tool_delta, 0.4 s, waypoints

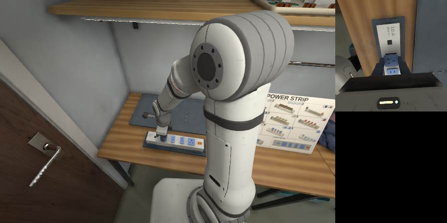R -21 601 369, 0 100 0, 17 0 99, 39. Base. Camera 676, 0 74 67, 100 0 0

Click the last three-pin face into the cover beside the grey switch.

R500501511500499500461
